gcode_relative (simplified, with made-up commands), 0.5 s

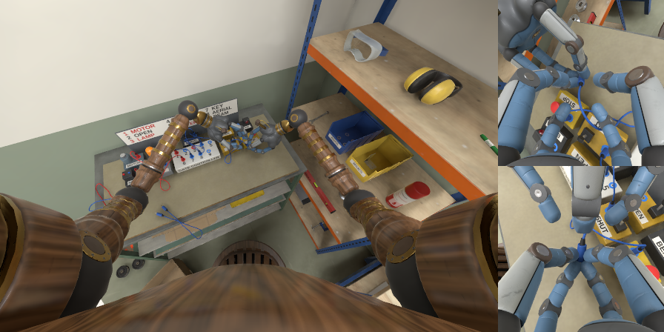R 666 -14 147, 0 70 -71, 71 -50 -50, 9, tips 0 -18 178, 17 2 178, 0 10 175, -11 -2 174. L 669 49 193, -3 -73 -68, -100 2 3, 57, tips 0 39 179, 38 0 179, 0 -38 179, -39 0 179. Base. Head 0 60. Camera 104 1 918, 50 0 -87, 0 -100 0

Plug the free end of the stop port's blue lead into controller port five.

T1 G91 G1 X0.0 Y-0.8 Z0.2 A0.5 B0.0 C0.0 S0.0
T2 G91 G1 X-1.0 Y-34.0 Z-31.9 A-1.8 B1.4 C-1.4 S57.7
